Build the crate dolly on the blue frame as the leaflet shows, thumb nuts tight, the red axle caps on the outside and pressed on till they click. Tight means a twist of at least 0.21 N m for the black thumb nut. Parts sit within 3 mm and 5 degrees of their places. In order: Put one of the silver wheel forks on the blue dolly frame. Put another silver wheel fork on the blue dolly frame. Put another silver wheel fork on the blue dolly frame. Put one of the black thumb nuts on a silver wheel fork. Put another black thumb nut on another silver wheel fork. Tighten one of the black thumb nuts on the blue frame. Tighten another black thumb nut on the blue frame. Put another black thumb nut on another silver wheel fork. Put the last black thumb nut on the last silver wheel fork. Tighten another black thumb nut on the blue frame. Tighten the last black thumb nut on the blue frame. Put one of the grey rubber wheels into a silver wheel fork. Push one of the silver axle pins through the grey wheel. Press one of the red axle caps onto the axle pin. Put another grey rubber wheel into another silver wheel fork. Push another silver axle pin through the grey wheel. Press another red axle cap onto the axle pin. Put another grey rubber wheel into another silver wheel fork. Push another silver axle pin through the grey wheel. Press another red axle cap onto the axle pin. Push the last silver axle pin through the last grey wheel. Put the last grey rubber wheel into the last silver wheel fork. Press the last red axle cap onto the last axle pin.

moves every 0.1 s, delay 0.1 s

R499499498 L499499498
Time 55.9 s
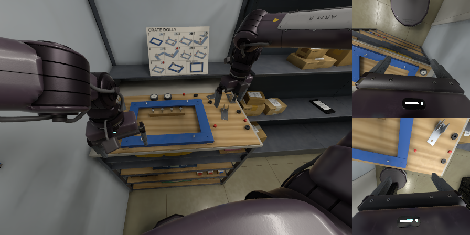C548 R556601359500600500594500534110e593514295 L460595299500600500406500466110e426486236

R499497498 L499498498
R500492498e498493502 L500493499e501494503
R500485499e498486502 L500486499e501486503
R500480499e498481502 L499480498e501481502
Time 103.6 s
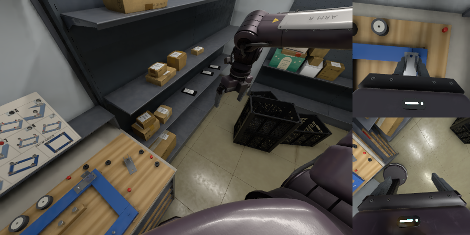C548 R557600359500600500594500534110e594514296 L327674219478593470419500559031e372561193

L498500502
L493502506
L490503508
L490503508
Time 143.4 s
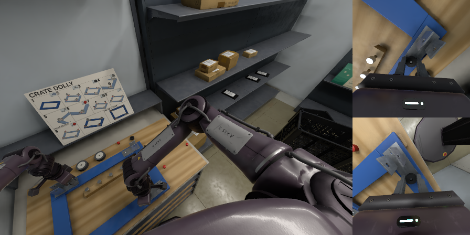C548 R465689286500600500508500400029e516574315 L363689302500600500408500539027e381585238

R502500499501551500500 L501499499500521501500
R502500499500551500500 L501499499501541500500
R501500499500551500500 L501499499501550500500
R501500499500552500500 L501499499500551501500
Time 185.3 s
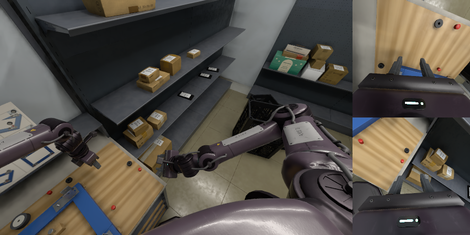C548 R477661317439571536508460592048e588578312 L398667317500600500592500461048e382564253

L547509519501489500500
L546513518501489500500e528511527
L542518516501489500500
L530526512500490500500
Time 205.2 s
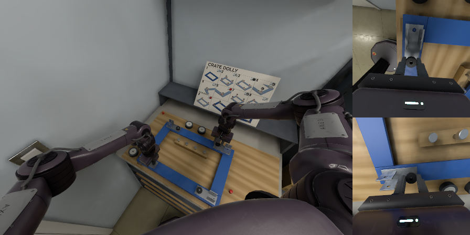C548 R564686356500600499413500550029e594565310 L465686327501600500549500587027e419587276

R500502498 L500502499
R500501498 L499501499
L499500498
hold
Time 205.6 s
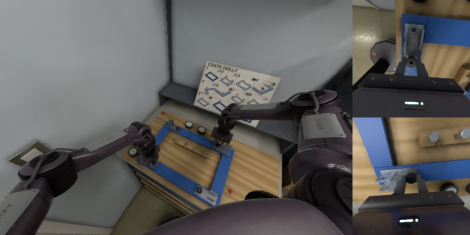C548 R564687356500600499413500550029e593566310 L465687327501600500549500587027e420588276

hold
R499501498 L499501499
R499503498 L499504499
R499504498 L499504498
R500503499 L499503498
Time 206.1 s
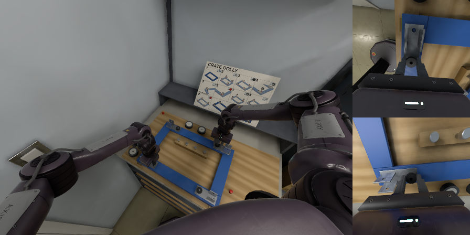C548 R564688356500600500413500550029e593566310 L465688327501600499549500587027e420588276

hold
hold
R499500498500520500500
R499500498501541500500e500505500 L499500498500504500500
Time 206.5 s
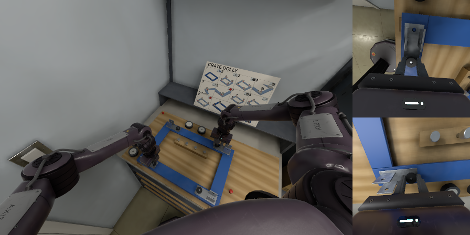C548 R564689357500600499413500550029e592567311 L465689327501600500549500587027e421588276

R499500498501548500500 L499500498501522500500
R499500498500549500500 L499500498501541501500
R499500498500550500500 L499500498501550501500
R499500499500550500500 L499500498501551500500
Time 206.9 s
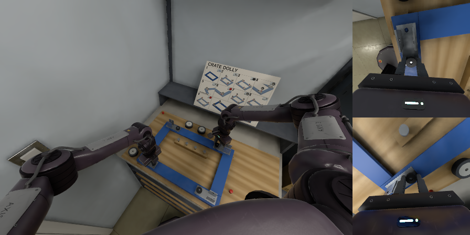C548 R564688356500600500463500593029e594568309 L465689327500600500574500567027e421586277

R499500499500549500500 L499500498501551500500
R498500499500549500500 L499500498500552500500
R499500500500550500500e498506500 L498500498500552500500e509483508
R499500500500550500500 L498500498501552500500
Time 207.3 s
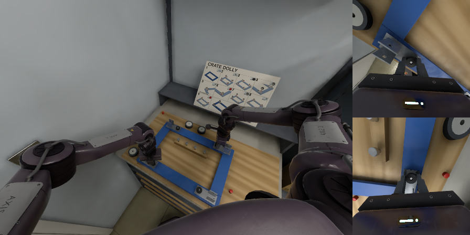C548 R564688356500600500536500593029e596572307 L465689327500600500600500496027e422580280

R499500500500549500500 L498500498500551500500
R499500501500549500500 L498500498500551500500
R499500501500550500500 L497500498500552500500
R499500501501550500500e498505499 L497500498500552500500e505494503
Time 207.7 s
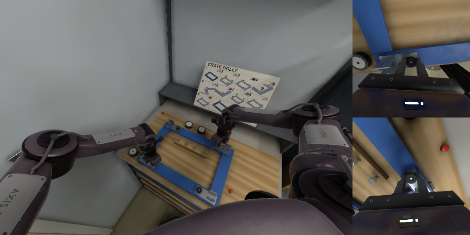C548 R564689356500600499589500545029e596574306 L465689328500600500568500427027e426573283

R500500501501550500500 L497500498501551500500e502499501
R500500501501550500500 L496500498500551500500e501502500
R500500501501550500500 L496500499500551501500
R501500501500546500500 L496500499501548501500
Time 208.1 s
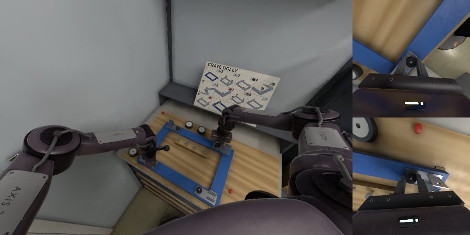C548 R564689356500600499596500472029e597576305 L465689327501600500496500400027e427571284

R501500501500529500500 L496500499501530500500
hold
R501500501501502499500
hold
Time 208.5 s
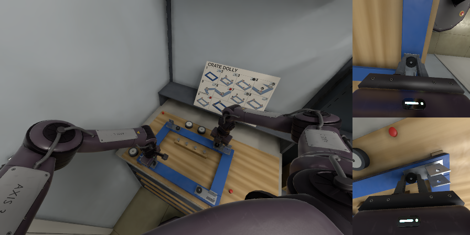C548 R564689356499600499575500434029e597578304 L465689327500600500452500412027e429568285

hold
R501500501501501499510 L496500500500500501510
R501500501501501499508
hold
hold
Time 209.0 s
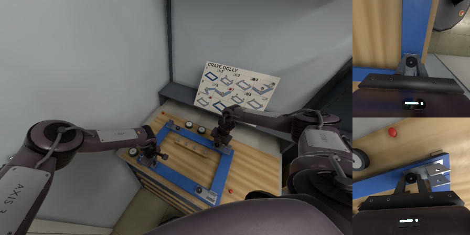C548 R564689356500600499574500433031e597578304 L465689327500600500451500413027e429568285

hold
hold
R500498498500496500500 L500499498501496500500
R500498498500478500500 L501498498501477500500
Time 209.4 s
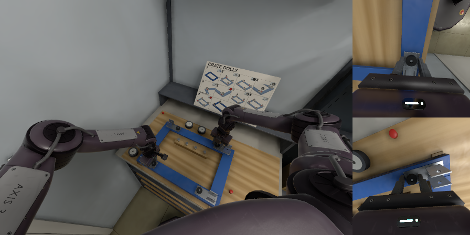C548 R564689356500600500574500433037e597578303 L465689327500600500452499412037e429568285

R500499498500459500500 L501499497500458500500
R499499498500450500500e496495505 L500500498500449500500
R499499498500449500500 L499500499500447500500
R499498499500449500500 L499499499500447499500
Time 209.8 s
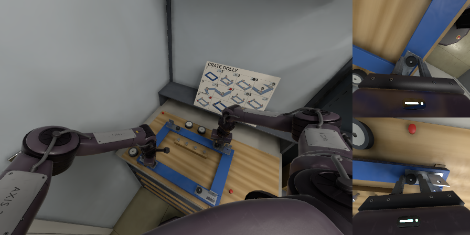C548 R564689356500600500598500479037e597577305 L465689327500600500504500400037e426572283

R500498499500448500500e495493506 L499499498500447500500
R500499499500448500500 L499499498500447500500
R500499499501449500500 L500499498501447500500
R499499498500449500500 L499499498500448500500
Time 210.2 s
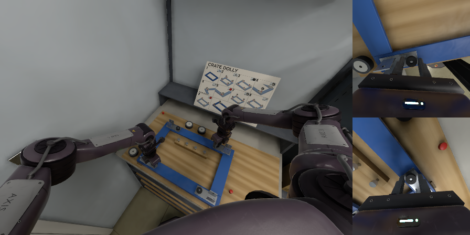C548 R564689356500600500584500555037e596574306 L465689327500600500575500434037e423580280

R499498498500449500500 L500499498500448500500
R499499499500449500500e494493506 L500500499500447500500
R500499499501449500500 L499500499500447500500
R500498499501449500500 L499499498500447500500
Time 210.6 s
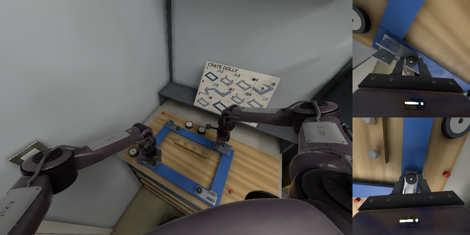C548 R564689356500600500521501598037e595571308 L465689327500600500600500509037e421586277

R500498498500449500500 L500499498500447500500
R499499498500448500500e491493509 L500499499500447500500
R499499499500448500500 L499499499500448500500
R499498499500449500500 L499499498500448500500
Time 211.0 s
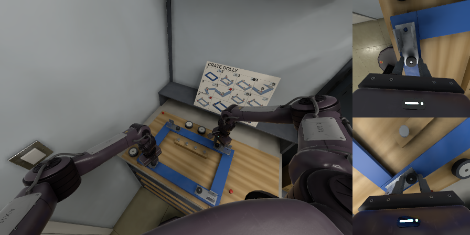C548 R564689356500600500446500584037e594568310 L465689327500600500562500578037e421592274

R500499498501449500500e497499502 L499499498500447500500
R500499498501449500500 L500499499500447500500
R500499498500449500500e497500501 L500499498500447500500
R499499499500449500500 L500500498500447500500
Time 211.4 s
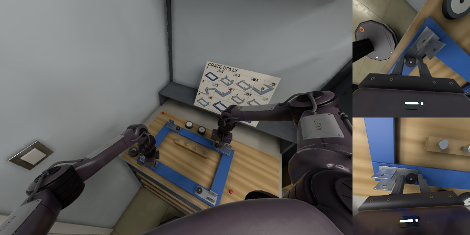C548 R564689356500600500402500521037e593566311 L465689327500600500486500599037e422598270

R500499499500449500500e496502503 L499500498500448500500
R499498499501448500500e498503502 L499499498500447500500
R500498498501449500500 L499499499500447500500
R499498498500449500500e497502502 L500499499500448500500
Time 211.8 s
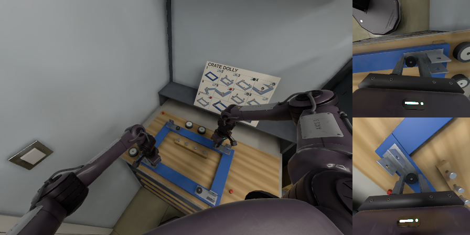C548 R564689356500600500416500446037e593566311 L465689327500600500419500558037e423603267

R499499499500449500500 L500499498500448500500
R501500498500449500500e497503502 L500499498500447500500
R499498499500448500500 L500499499500447500500
R500499498500448499500 L499499498500447500500
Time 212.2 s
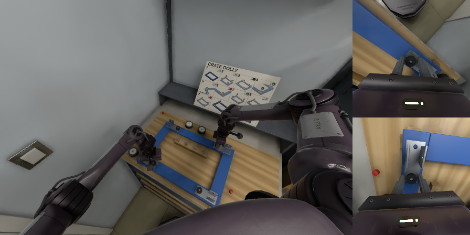C548 R564688356500600500478500402037e593565311 L465689327500600500402500482037e426608264

R499498499501452500500 L499499498500451500500e507506495
R500498499500471500500 L499499499501470500500
R500499499500490500500 L499499499501490500500
hold
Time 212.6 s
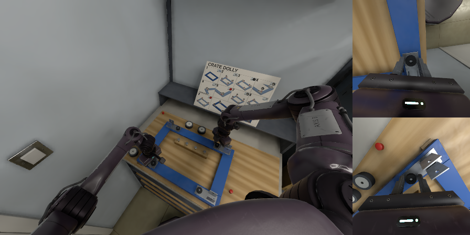C548 R564688356500600500542500409037e591563312 L465689327500600500434500425037e428611261

L500499498500500500500
hold
hold
R499498498500500500463 L499500499500500500463
